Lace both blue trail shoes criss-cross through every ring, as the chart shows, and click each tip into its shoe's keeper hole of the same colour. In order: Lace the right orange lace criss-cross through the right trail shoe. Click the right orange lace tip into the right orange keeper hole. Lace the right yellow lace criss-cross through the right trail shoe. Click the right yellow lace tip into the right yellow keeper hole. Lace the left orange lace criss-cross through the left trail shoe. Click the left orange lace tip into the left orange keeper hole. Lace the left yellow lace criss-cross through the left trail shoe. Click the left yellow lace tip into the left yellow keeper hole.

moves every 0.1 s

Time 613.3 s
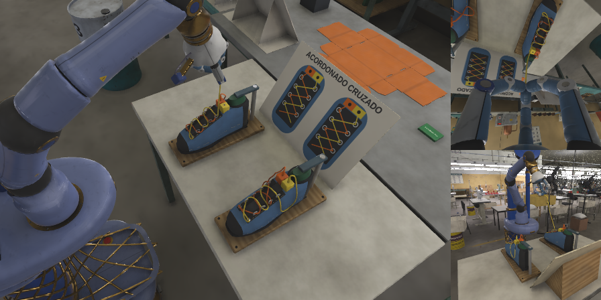C552 R499613403520590539459471586000t500491632i508505633m495503631e425591337

R499492499498507500500
R500498500499502500500t500505497i494495495m504498497
Rt500504498i495496496m503498498
hold
hold
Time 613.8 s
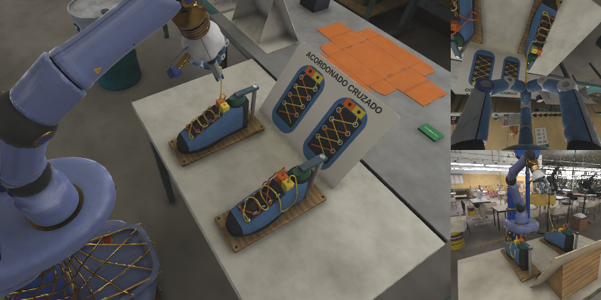C552 R499612403521590537462473588000t500491633i508505633m494503631e424589339

hold
hold
hold
hold
hold
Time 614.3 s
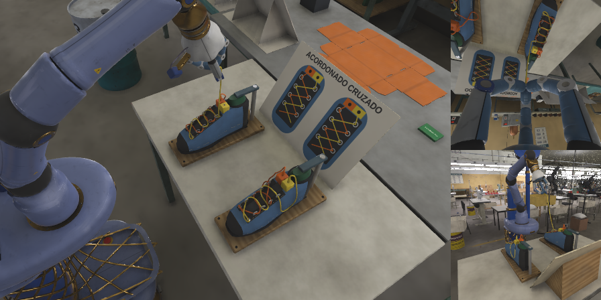C552 R499612403521590537462473588000t500491633i508505633m494503631e424589339

hold
hold
hold
hold
R503514501499502501500
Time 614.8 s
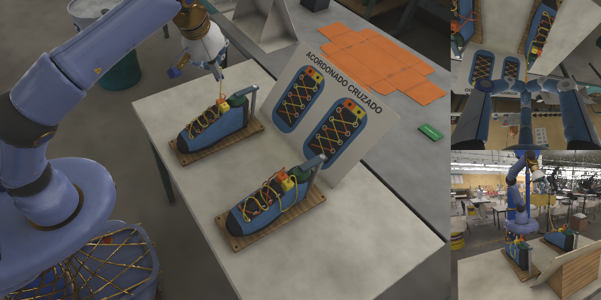C552 R499612403521590537462473588000t500491633i508505633m494503631e424589339

R507530504498504501500e504504495
R512547506497505501500
R514558508496507502500i494495495m504498497
R514565509496508502500t500505497i493495494
R515568510496508501500m505497496
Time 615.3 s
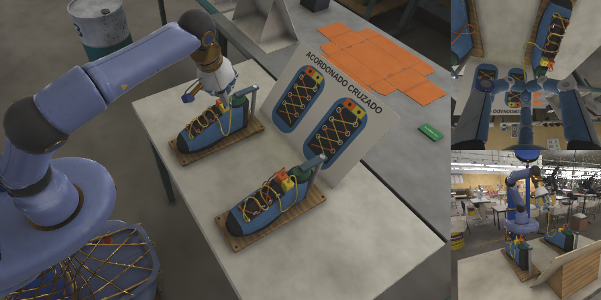C552 R505641406522593529473477594000t500491633i508505633m494503631e428593338

R515568509496508501500e519513506
R515568509495509501500e522516509
R516568509495509501500
R515568509496508500500
R510567505496507500500
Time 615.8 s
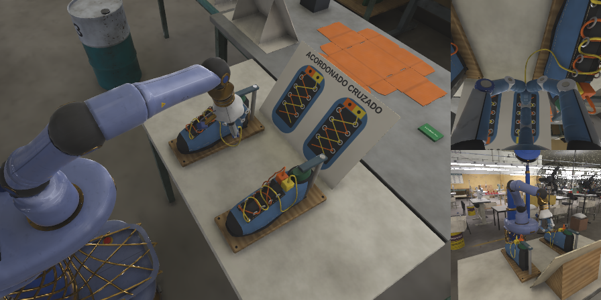C552 R513676411523596518488484598000t500491633i508505633m495503631e440601343

R504565498497507500500
R495560488498505499500e509511498
R486553480499502499500
R481541478
R480531481
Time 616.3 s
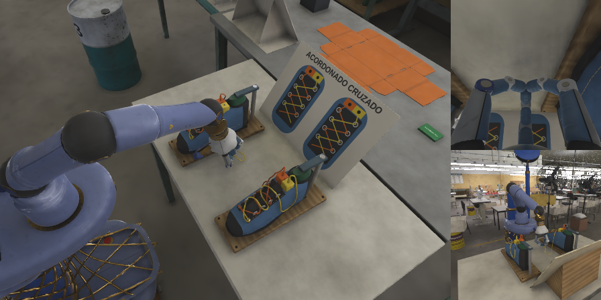C552 R508704403524596514493487599000t500491633i508505633m495503631e444606342

R480520484
R480513486t500503498i495496495m503498498
R480509488
R482507490
R489504494
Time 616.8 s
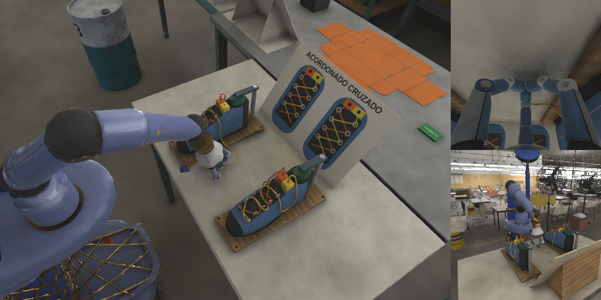C552 R499710397524596514493487599000t500491633i508505632m494503631e439602340

hold
hold
R500500500
hold
Rt500503498i496497497m503499498
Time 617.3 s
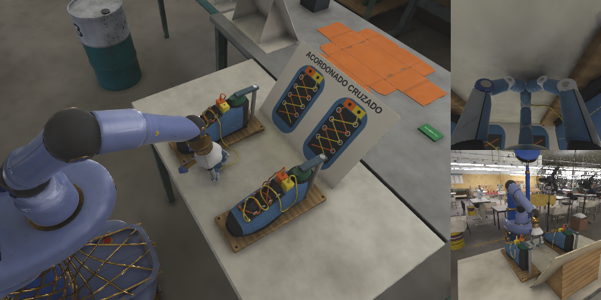C552 R498710396524596514493487599000t500491633i508505632m494503631e439601340

Rt500501499i499499499m501500499
Rt500499500i501500500m499500500
Rt500498500i501501500m498501500
Rt500494500i505503500m494504501
Rm494504501
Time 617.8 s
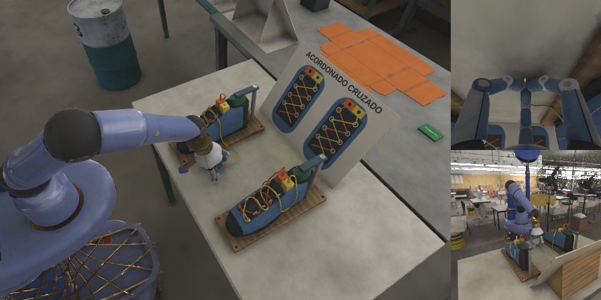C552 R498710396524596514493487599008t500487633i511506632m491505632e439601340

Rm495503501
hold
R500499500
R501494500500501501500
R502488500500504502500
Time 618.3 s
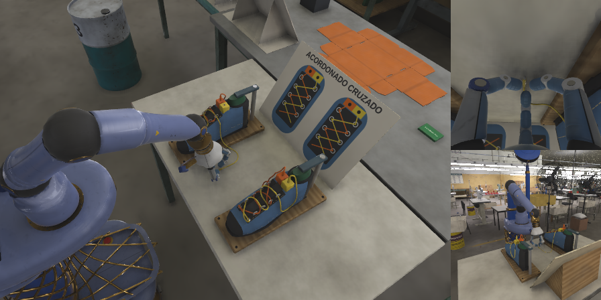C552 R499709396523596514494487599014t500485633i513508632m487507632e439601339

R504489501499511506500
R507495501498517510500e512510506
R510500502497523513500e519517512
R511501503496527514500
R509501503495524513500
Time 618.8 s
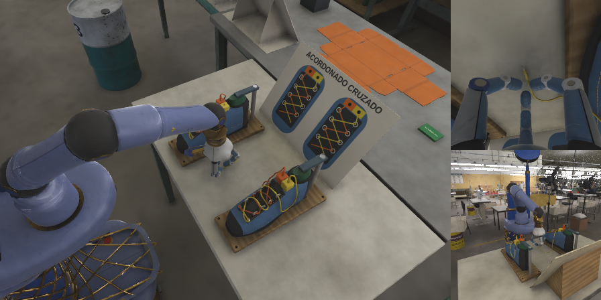C552 R502707397506600504533494594014t500485633i513508632m487507632e444606344

R507501502496518509500
R504500501497510505500
hold
R500500500500501500500
hold
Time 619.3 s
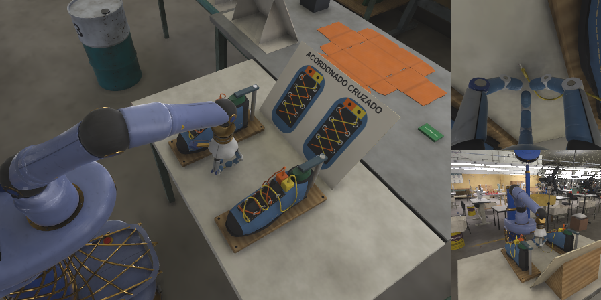C552 R503707397500600500545500589014t500485633i513508632m487507632e448610349

hold
R498505501
R497511501
R497513500
R498511500
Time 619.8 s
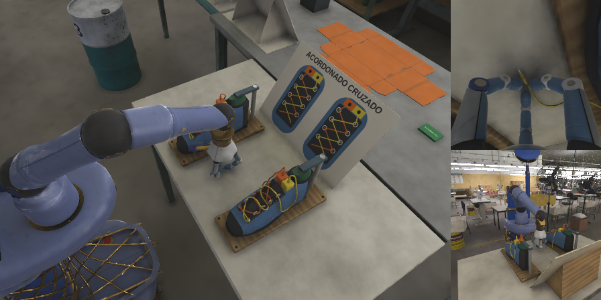C552 R502711397500600500545500589014t500485633i513508632m487507632e449611349

R499506500
hold
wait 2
R500501500
R500503500
R500503500
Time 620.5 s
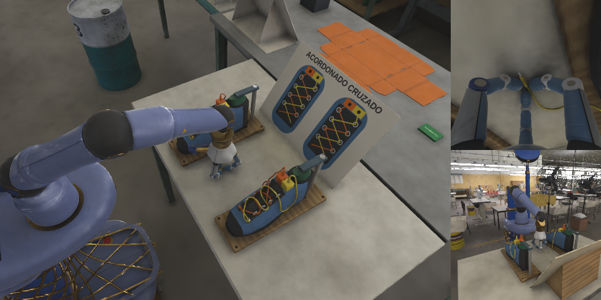C552 R502713397500600500545500589014t500485633i513508632m487507632e449612349

R500503500
R500500500
hold
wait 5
Rt500503500i498499500m502499500
Rt500505500i496498500m504498500
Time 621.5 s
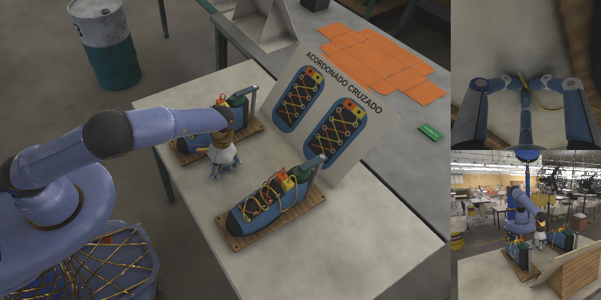C552 R502713397500600500545500589012t500486632i512507632m488507632e449612349

Rt500505500
Rt500504500i496498500m504498500
Rt500504500i496498500m504498500
Rt500499500i501500500m504498500
R500501500i501500500m505497500
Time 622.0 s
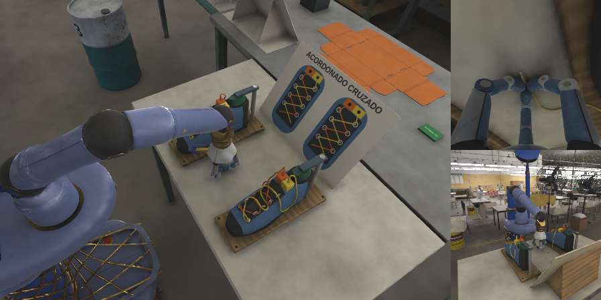C552 R502713397500600500545500589004t500490633i510506633m492504633e449612349

hold
Rm505497500
Rm505497500
Ri499500500m501500500
Rt500503498i496498497m503498497
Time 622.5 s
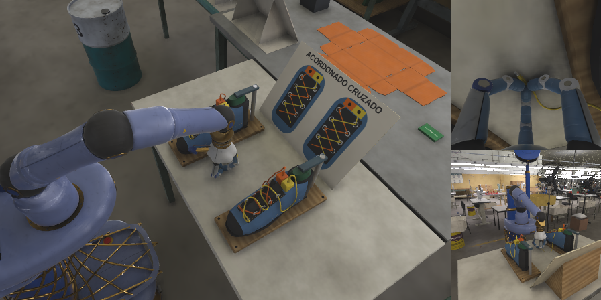C552 R502713397500600500545500589002t500488633i511506633m497502633e449612349

Rt500505497i493497496m505497495
Rt500506497i492496495m507496494
Ri492496495
Rt500505497
hold
hold
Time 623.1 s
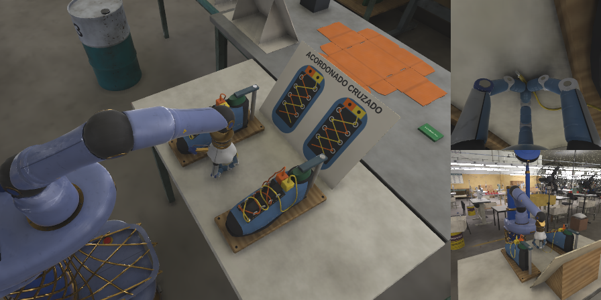C552 R502713397500600500545500589001t500490632i510505632m496502632e449612349

R500494499i493497496
R500488499t500504498m506497496
R500480500t500503499i495498497m505498497
R500478501t500501499i496499498m503499498
R500485500t500502499i496498498
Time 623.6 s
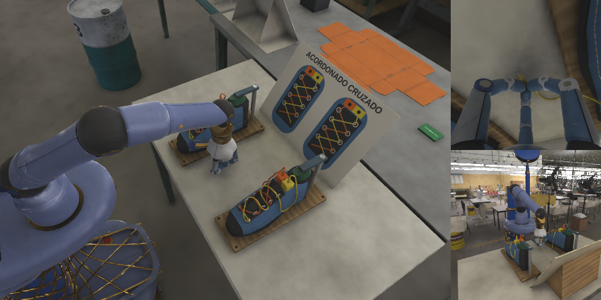C552 R502706397500600500545500589001t500490632i510505633m496502633e447609349

R500494500
hold
hold
R500495500
R500489500
